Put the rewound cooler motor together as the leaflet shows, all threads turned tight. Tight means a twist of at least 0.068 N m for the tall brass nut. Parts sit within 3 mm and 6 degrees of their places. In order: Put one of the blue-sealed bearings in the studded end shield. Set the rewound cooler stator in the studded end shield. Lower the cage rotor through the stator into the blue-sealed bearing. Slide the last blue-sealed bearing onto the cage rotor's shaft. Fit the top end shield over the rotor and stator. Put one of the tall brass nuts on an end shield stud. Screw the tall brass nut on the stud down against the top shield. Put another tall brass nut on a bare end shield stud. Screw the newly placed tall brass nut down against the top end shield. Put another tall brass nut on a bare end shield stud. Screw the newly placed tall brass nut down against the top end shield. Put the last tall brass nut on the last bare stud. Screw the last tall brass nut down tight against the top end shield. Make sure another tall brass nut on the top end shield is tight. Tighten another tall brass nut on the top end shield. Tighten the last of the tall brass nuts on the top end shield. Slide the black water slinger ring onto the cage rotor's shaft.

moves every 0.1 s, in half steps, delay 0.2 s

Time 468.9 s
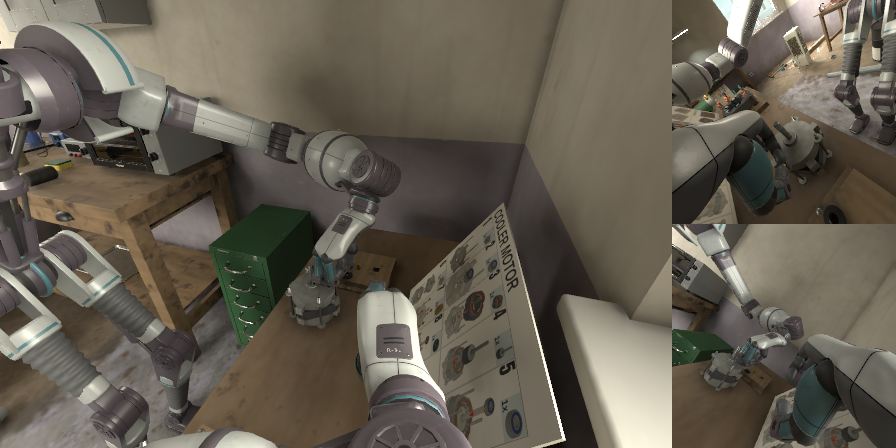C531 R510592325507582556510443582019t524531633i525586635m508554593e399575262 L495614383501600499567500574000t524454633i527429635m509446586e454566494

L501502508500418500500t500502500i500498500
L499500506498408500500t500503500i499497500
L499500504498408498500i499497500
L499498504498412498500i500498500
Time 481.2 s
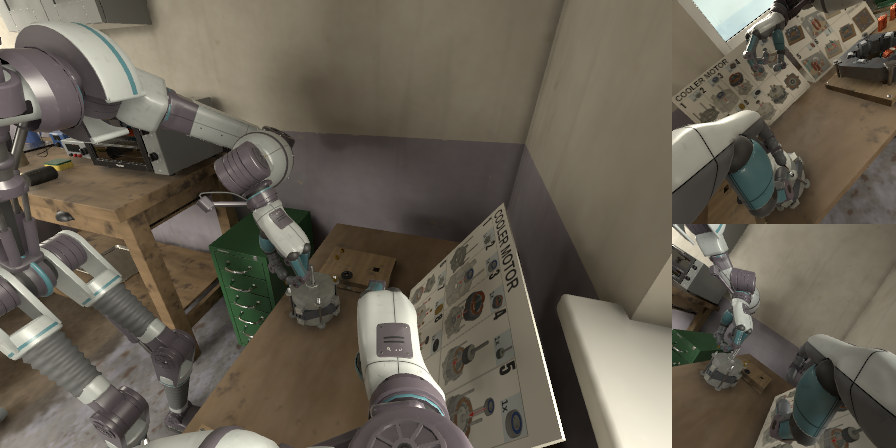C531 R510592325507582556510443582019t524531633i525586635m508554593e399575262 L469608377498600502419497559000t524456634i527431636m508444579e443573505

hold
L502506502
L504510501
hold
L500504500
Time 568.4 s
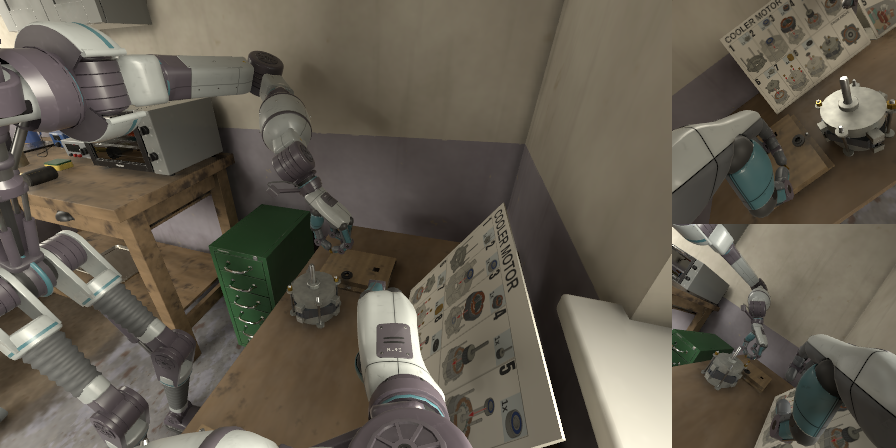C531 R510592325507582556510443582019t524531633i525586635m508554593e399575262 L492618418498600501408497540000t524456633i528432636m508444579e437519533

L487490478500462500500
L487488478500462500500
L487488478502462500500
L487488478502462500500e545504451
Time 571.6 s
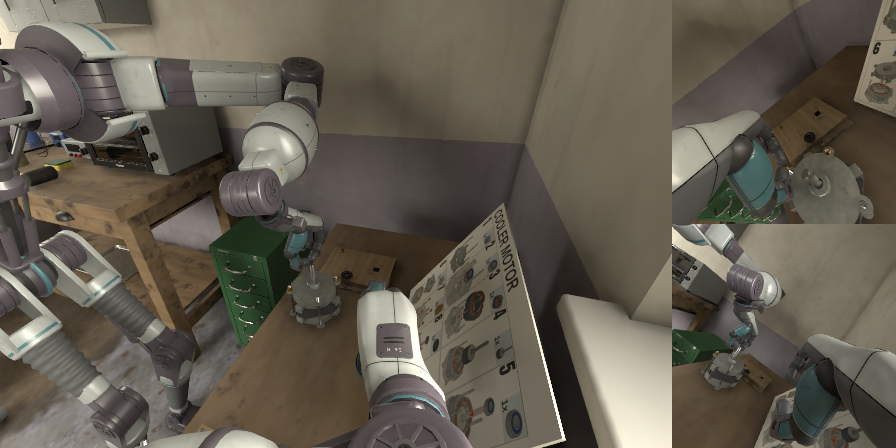C531 R510592325507582556510443582019t524531633i525586635m508554593e399576262 L477610395498600498451497413000t524456633i528432636m508444579e474523479

L500504500
hold
hold
hold
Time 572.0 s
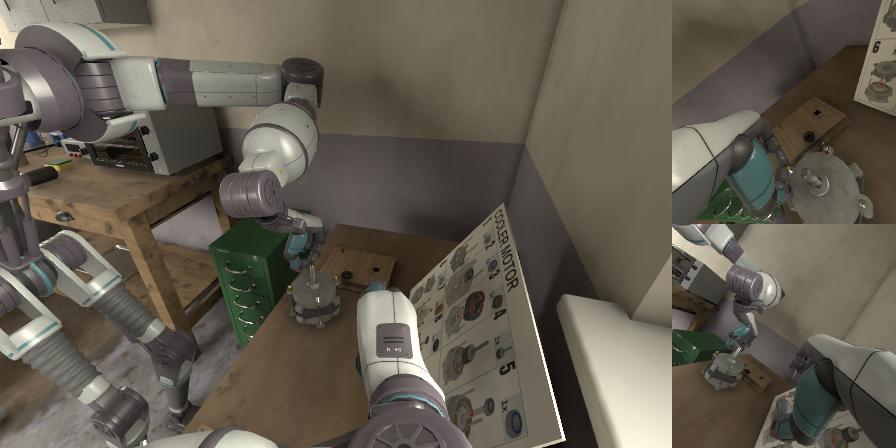C531 R510592325507582556510443582019t524531633i525586635m508554593e399576262 L477611395498600498451497413000t524455633i528432636m508444579e474523479

L500506500i501508496
L500510500500506498500
L502510502500540500500t502492497
L505506503500580500500t501493497i501507496m500500499e486464544
L505502503498600500500t501494497i501506496
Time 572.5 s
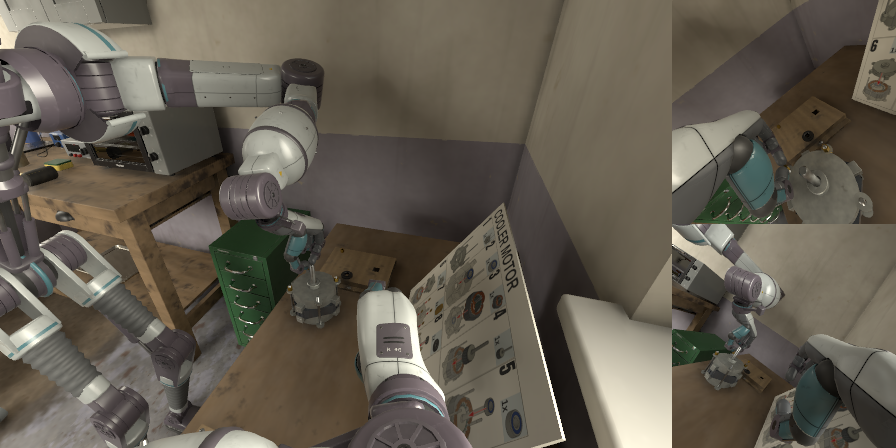C531 R510592325507582556510443582019t524531633i525586635m508554593e399576262 L477612395499600498448498415000t524456634i527432636m508444579e474524479

L504502501498604500500t502493497i502507496e467454582
L504502501498606500500t502492497e458456587
L504502499498606500500i501508496
L504502499498606500500i501508496e443466595
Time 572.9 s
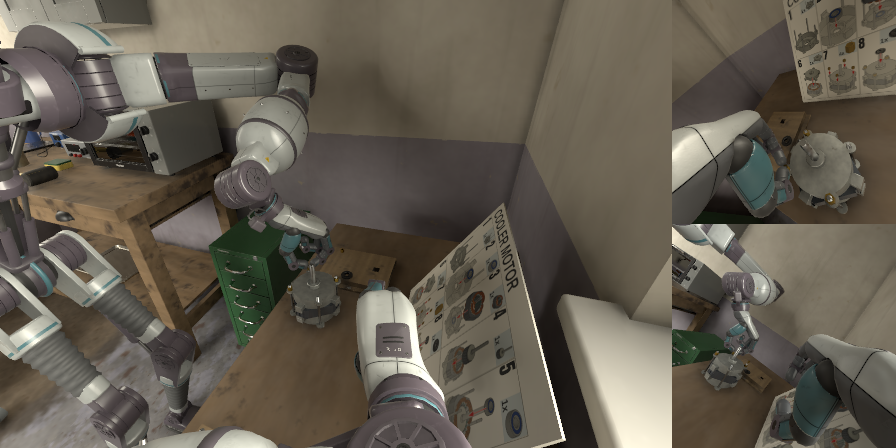C531 R510592325507582556510443582019t524531633i525586635m508554593e399575262 L478612396497600500406497467000t525456634i528432635m508444578e470516490

L504502497498606500500t501492496
L502502498498606500500e447464577
L502502498496598501500t501494497i501506496
L500502498496566501500t500498499i500502499
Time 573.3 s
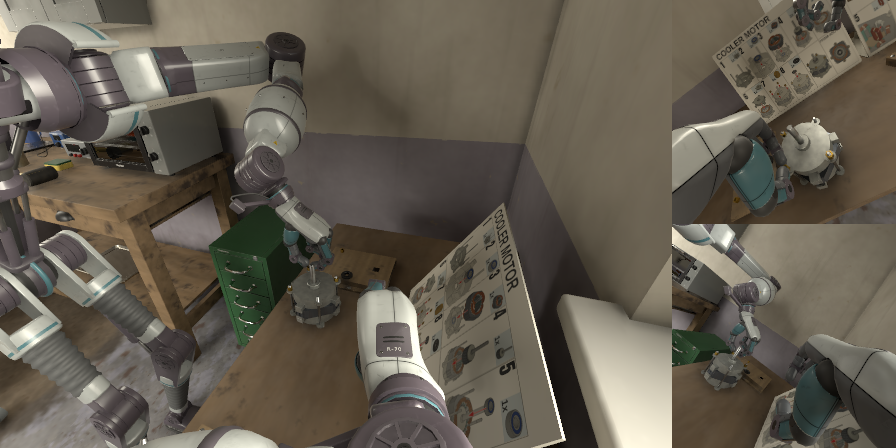C531 R510592325507582556510443582019t524531633i525586635m508554593e399575262 L479612395498600502405497531000t525456634i528432636m508444578e460508508

Lt500501500i499500500
L498502500498492500500i500499500
L496502503498468500500t500502500
L494502503500436498500t500502500i500498500
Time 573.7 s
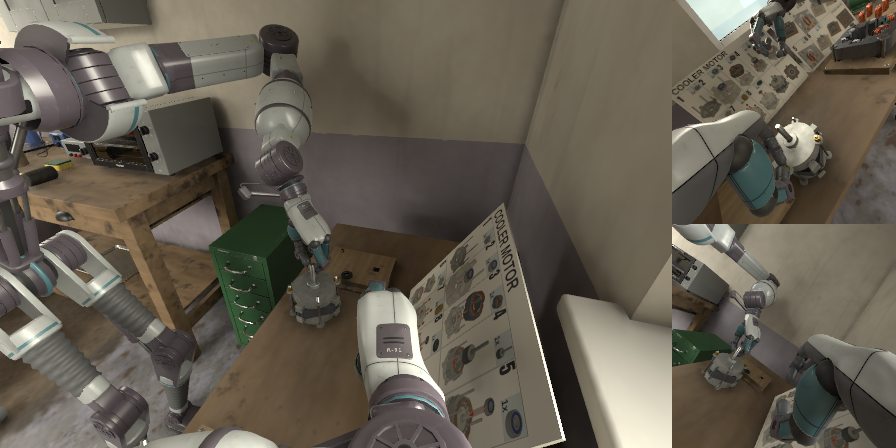C531 R510592325507582556510443582019t524531633i525586635m508554593e399575262 L480612395499600502430498571000t525455634i527431636m508444578e454503515

L494500503500408498500t500504500i500497500e536546454
L494500501499390496500t500504500i499496500e557544419
L496500499501384496500t500502500i499496500e567542395
L493502497502378498500m500501505e567548381
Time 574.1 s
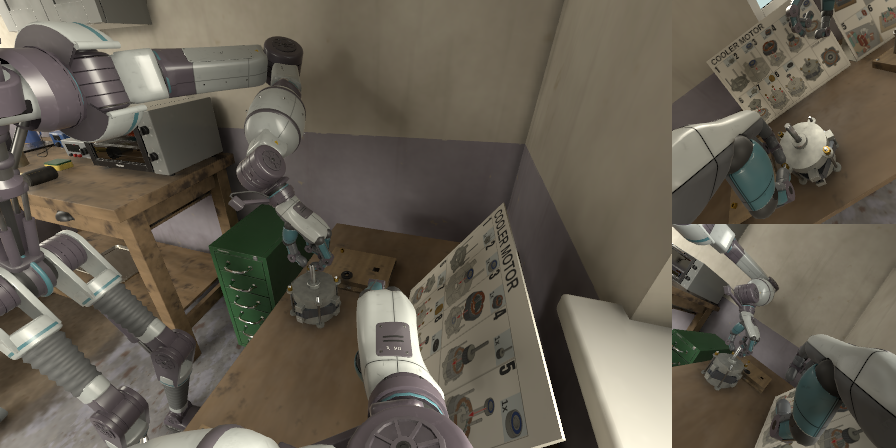C531 R510592325507582556510443582019t524531633i525586635m508554593e399575262 L479612396498600500404498529002t525459634i527428636m508444578e457511512

L495500497502374498500t499498500i500501500m500501511e559554380
L495500495504372497500t499494500i501505500m500501514e550558384
L495500495506374499500t499494500i501505500m500500509
L497500494506404501500t500495500i501506500e522546428
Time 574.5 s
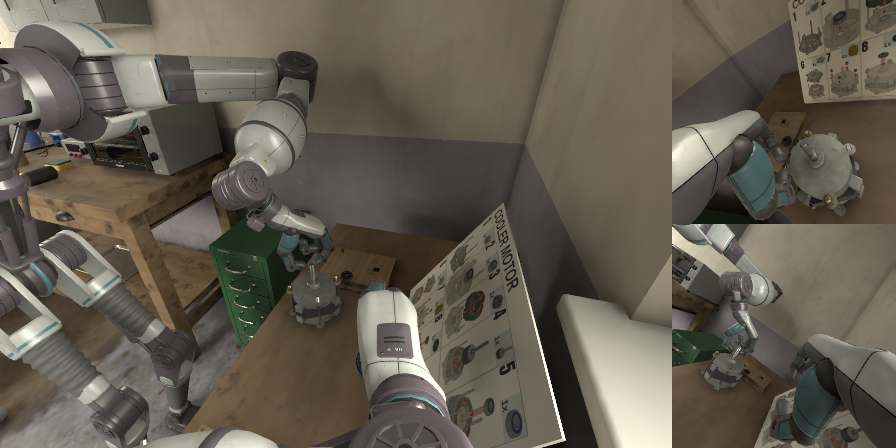C531 R510592325507582556510443582019t524531633i525586635m508554593e399575262 L478613395500600497415499447003t525459634i527426636m508446586e469520492

L497500496504450501500t500500499i500505500e512512460
Li500501499e509484478
Lt501497498i501503497m500500499e506478487
L500502500502510500500m500500496
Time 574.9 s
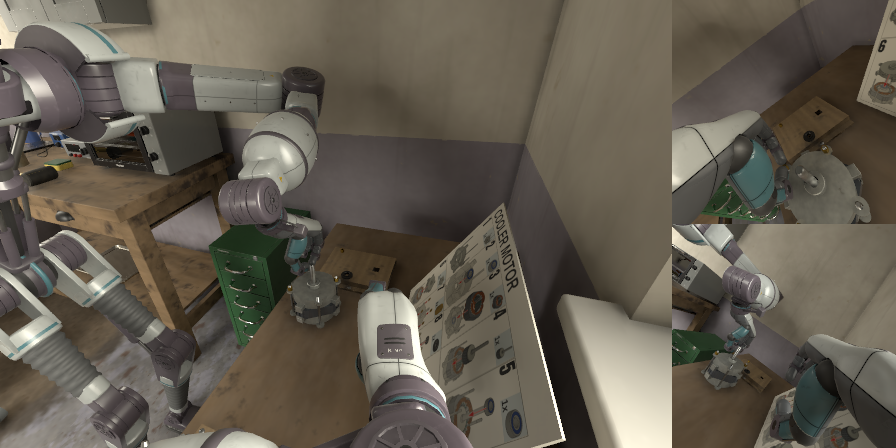C531 R510592325507582556510443582019t524531633i525586635m508554593e399575262 L477612395501600499456500410000t524455634i527430637m508446593e474529478

L502500500500522500500i500504499e501480504
L502500502500548500500t500496498i500504498m500500496
L502500502500580500500t501495498i501505498m500500496e488458544
L503500504500604500500m500500496e473462577
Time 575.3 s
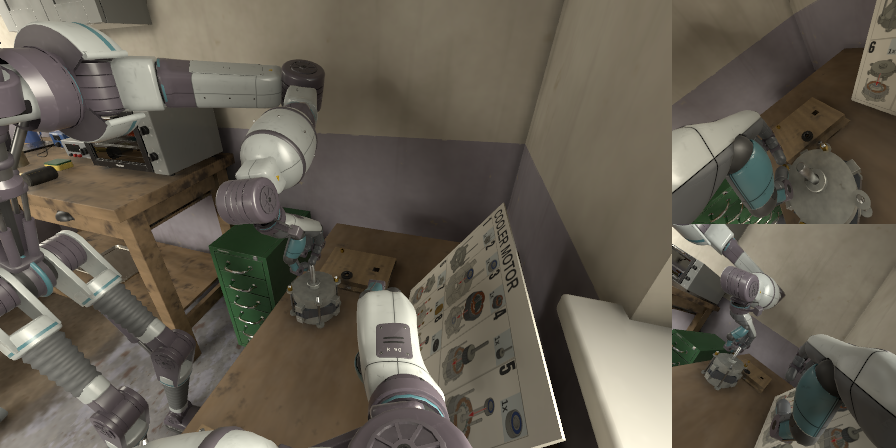C531 R510592325507582556510443582019t524531633i525586635m508554593e399575262 L477613395501600500450500414000t524455633i527430635m509446589e474525477

L503500504498618500500t502494498i501506498m500500496
L503500504498622500500e443462622
L502500502498620500500t501493497i501507497m500500497e435456623
L502500502498616500500e430462613
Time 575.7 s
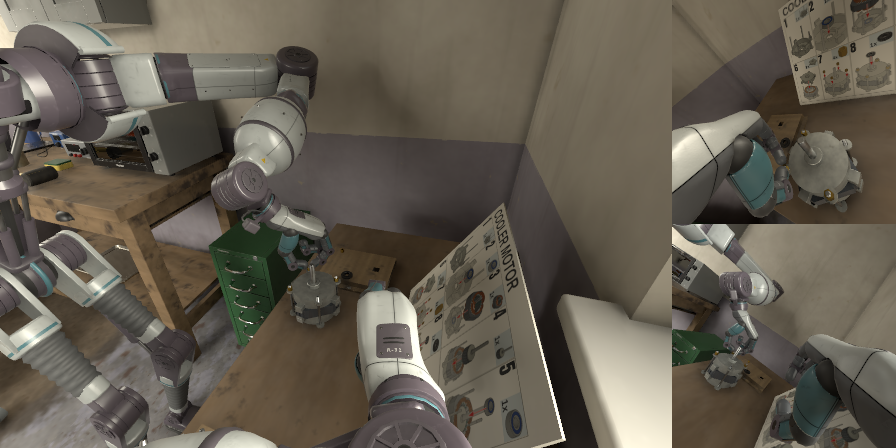C531 R510592325507582556510443582019t524531633i525586635m508554593e399575262 L478613395500600500404500474000t524455633i527431635m509445584e470517491

L502502502498612500500t501492496i501508496m500499497e433462597
L500502502496606501500t501493496i501507496
L500500502496576503500t501497499i501504499m500500499
L500500502496538503500t500501500i500501500m500501502
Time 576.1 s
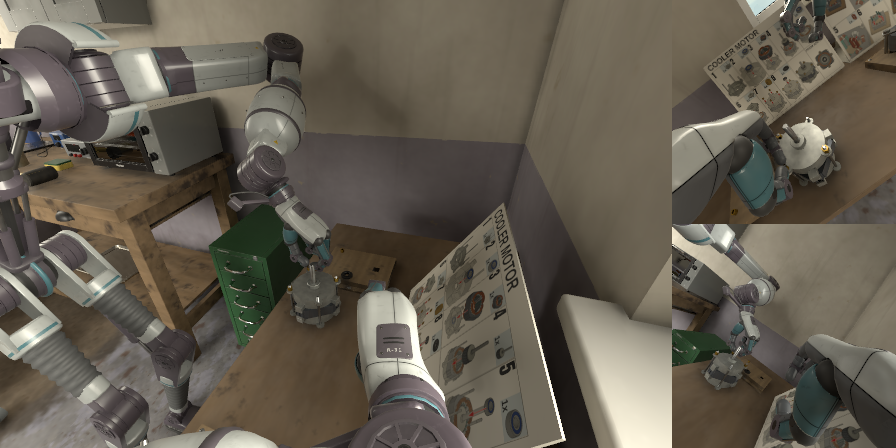C531 R510592325507582556510443582019t524531633i525586635m508554593e399575262 L479612395501600501414500552000t524454633i527430636m509445581e458509511

L500500502498502500500i500500499
L498502502498476500500t500502500i500499499
L496502503498446502500t500502500
L496502503500414502500t500503500i500498500e533546461
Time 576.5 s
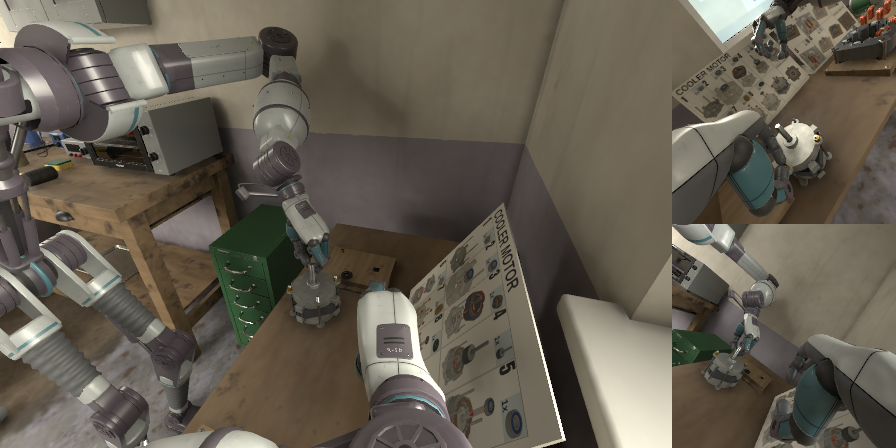C531 R510592325507582556510443582019t524531633i525586635m508554593e399575262 L479612395500600500428500569000t524455633i527429636m509446582e453505516

L496502501500394500500t500504500i500496500e554544427
L496502499502384498500t500503500e570542395
L495500497502378498500m500500502e571544380
L497500494504374499500m500500506e566552373
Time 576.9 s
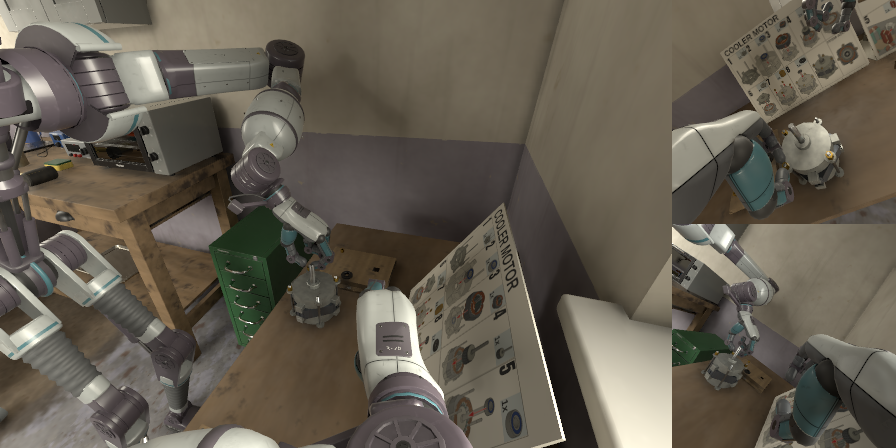C531 R510592325507582556510443582019t524531633i525586635m508554593e399576262 L478613396499600499403499526001t524458633i527427635m509446582e458513510

L497500494504374499500t500496500i500503500m500500510e553558379
L497500494506372499500t500494500i500505500e541562393
L495500495506390499500i500505500
L495500497504436501500t501500500i500505500
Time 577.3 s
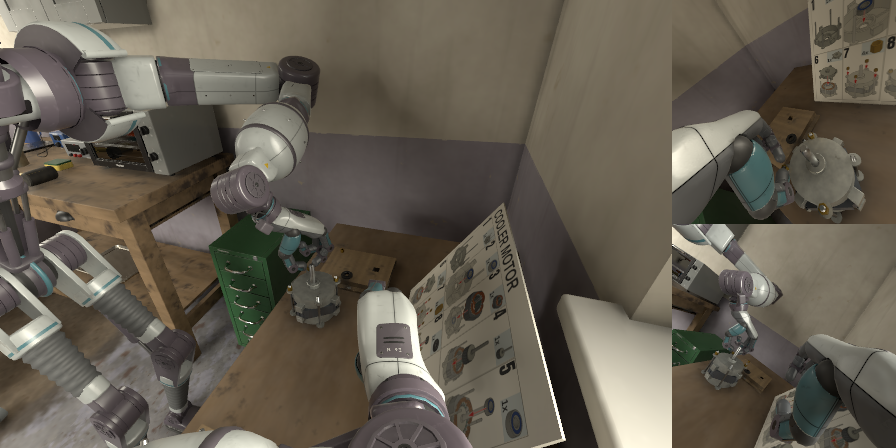C531 R510592325507582556510443582019t524531633i525586635m508554593e399575262 L478613395500600498418499443003t524459633i527425636m509446588e470523488

Lt501502500i501505500m500500501
Lt500499499i500502499
L500502500502500500500t500497498i501503497m500500498
L500502498502504500500t500496498m500500496e503488493
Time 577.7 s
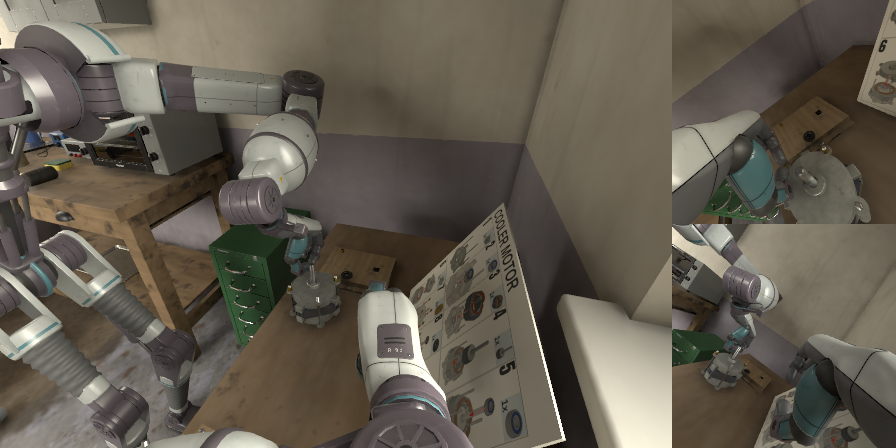C531 R510592325507582556510443582019t524531633i525586635m508554593e399575262 L477612395500600499455499411000t524456633i527431636m509446593e473531478

L500502498502516500500t501495498i501504498e507464495
L502500500500538500500t501495498m500500496e505446505
L502500502498570500500t501494498i501506498m500500496
L503500504498598500500m500500496
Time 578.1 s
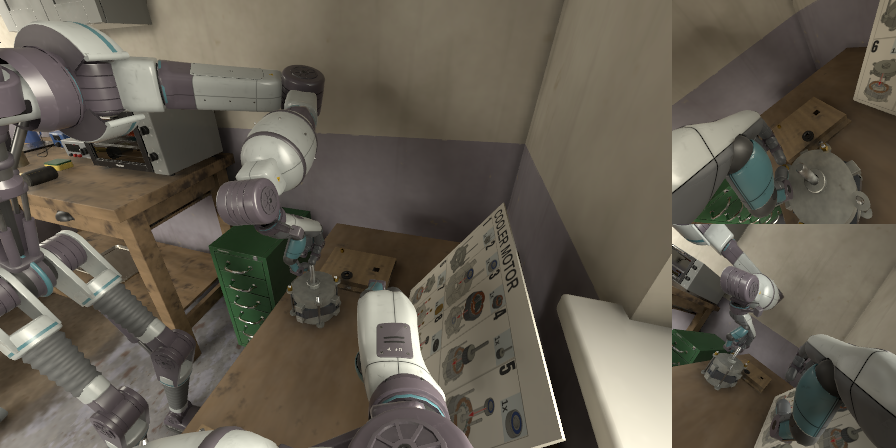C531 R510592325507582556510443582019t524531633i525586635m508554593e399575262 L477613395501600500449501414000t524455633i528430635m509446589e474528477

L503500504500614500500t502493497i501507497m500500496
L503500504500622500500m500500496e449456610
L503500504498622500500t501492496m500500496
L503500504498618500500i501507496e429460620
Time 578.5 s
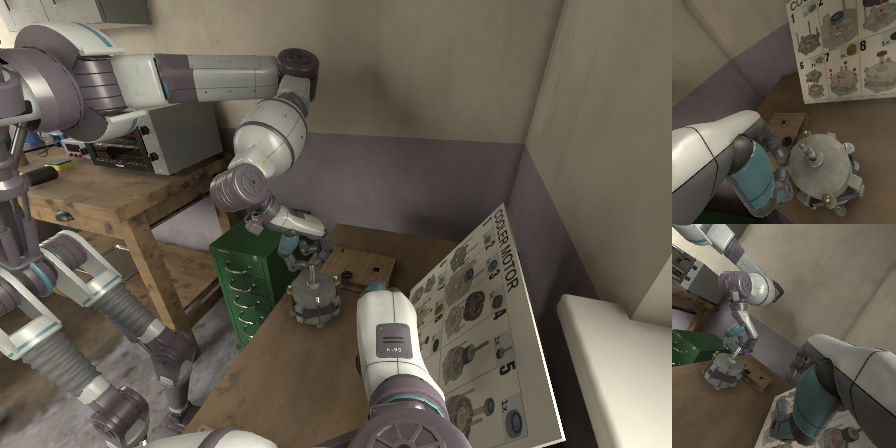C531 R510592325507582556510443582019t524531633i525586635m508554593e399575262 L478613395500600500410500457000t524455633i528431635m509446584e470519489

L502502502498614500500t501492496m500499497
L502502502496610503500e442454575
L502500502496588503500t501496498i501504498m500500499
L502500502496548501500t501500500i500501500m500501501e477484526
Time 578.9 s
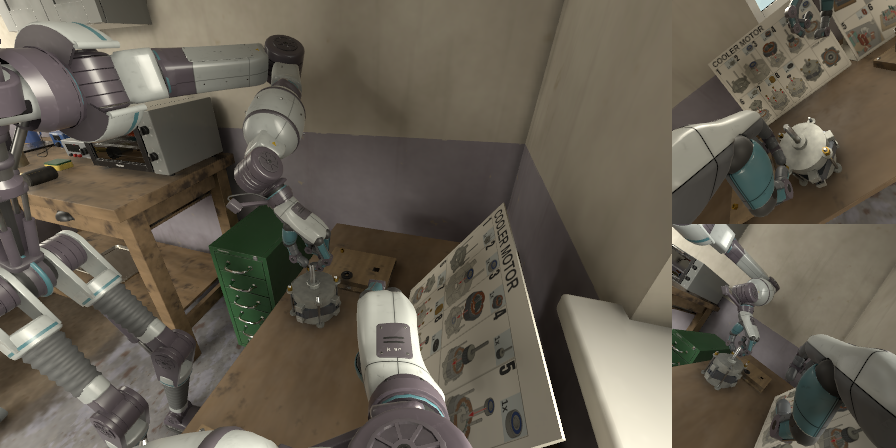C531 R510592325507582556510443582019t524531633i525586635m508554593e399575262 L479613395501600501412500547000t524454633i527430635m509445579e458510510

L500500502496510501500t500501500i500501500m500501502
L498500502498484502500t500502500i500499500
L498502502498456502500i500499500
L496502503500424500500t500502500i500499499e526542470
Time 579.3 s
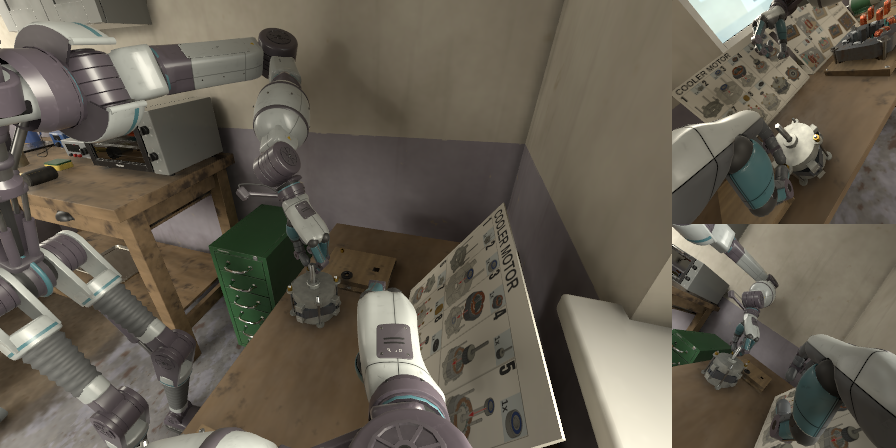C531 R510592325507582556510443582019t524531633i525586635m508554593e399575262 L479612395500600500429500570000t525454633i527429636m509446580e453505517

L496502501500400500500t500504500i500496499
L496500499502386498500t500503500e565546408
L495500497502380498500m500500502e574542382
L497500494504376497500m500500507e570548372
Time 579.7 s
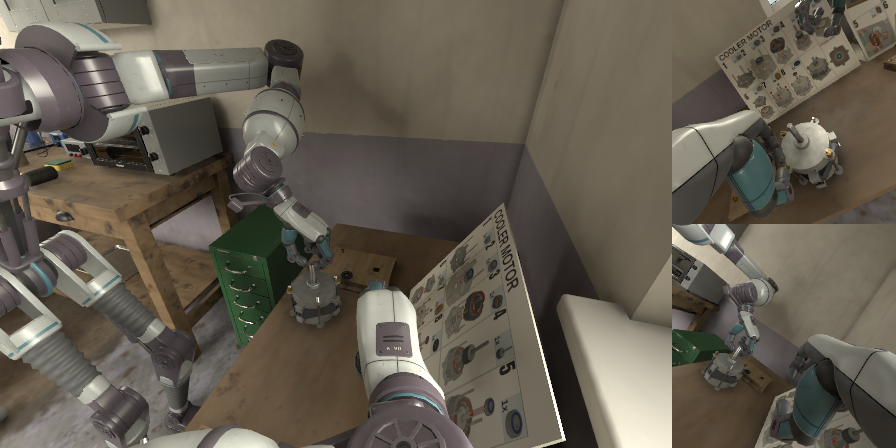C531 R510592325507582556510443582019t524531633i525586635m508554593e399576262 L478613396499600499403499522002t524458633i527426635m509446581e457513512

L497502494504374499500t500497500i500501500m500500512e558556374
L495500495504372499500t500494500i500504500e544562386
L495500495504380501500t500495500i500504501e529560409
L497500496504420501500t500496500i500504500e516534443
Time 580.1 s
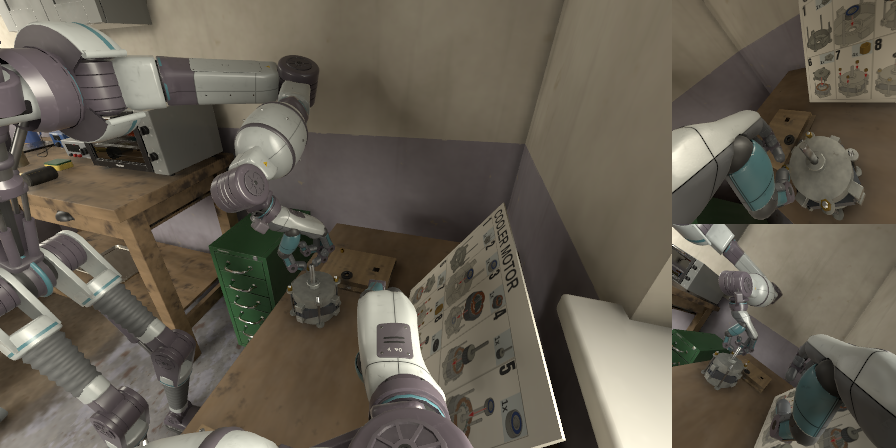C531 R510592325507582556510443582019t524531633i525586635m508554593e399575262 L478613395500600498420499440001t524457633i527425635m509446590e470523490

L500500498504466499500t500502500i500505500e511498464
Li501505500
L500500500502502500500t500499499i500501499e506478489
L500500500502514502500t501496498i501502498m500500497e504478497
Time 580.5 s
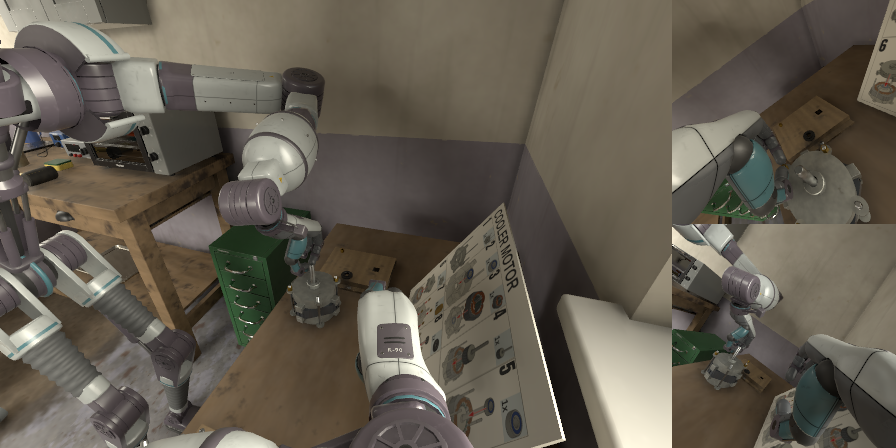C531 R510592325507582556510443582019t524531633i525586635m508554593e399575262 L477613395501600499456500410000t524456633i527430636m509446593e474529478

L500500500500532502500m500501496
L502500502500568500500t501495498i501504498m500501496e491466538
L503500504498602500500m500500496
L503500504500614500500t501494498i501505497m500500496
